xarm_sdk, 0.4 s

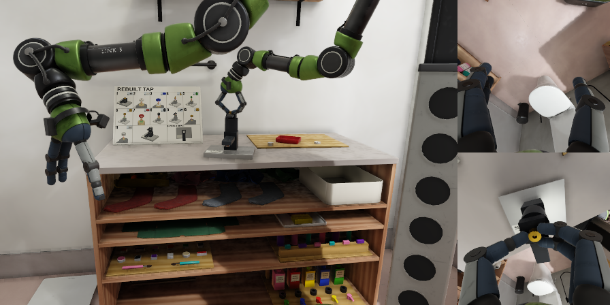R 633 -195 171, 0 0 -100, -95 -31 0, 11, tips 0 -16 129, 12 14 131, -12 12 131. L 442 594 129, 0 0 -100, -100 0 0, 126, tips 0 75 145, 12 -74 147, -12 -74 147. Base. Camera -142 906 344, 56 -79 -24, -81 -58 1
right.set_servo_cartesian([633.2, -194.8, 170.7, -180.0, 0.0, -72.0])
right.set_gripper_position(77)
right.move_thumb(0.0, -15.6, 129.3)
right.move_index(11.5, 13.5, 130.8)
right.move_middle(-11.5, 12.3, 130.7)
left.set_servo_cartesian([442.4, 593.5, 128.8, 179.9, -0.1, -90.0])
left.set_gripper_position(850)
left.move_thumb(0.0, 75.2, 145.4)
left.move_index(11.5, -74.1, 146.5)
left.move_middle(-11.5, -74.1, 146.5)
base.move(0.0, 0.0, 0.0)

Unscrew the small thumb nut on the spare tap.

right.set_servo_cartesian([632.4, -194.4, 169.1, -180.2, 0.1, -35.5])
right.set_gripper_position(0)
right.move_thumb(0.0, -8.2, 125.4)
right.move_index(11.5, 6.3, 126.7)
right.move_middle(-11.5, 4.6, 127.1)
left.set_servo_cartesian([442.6, 593.1, 128.9, 179.9, -0.1, -90.0])
base.move(-0.2, 0.1, 0.0)
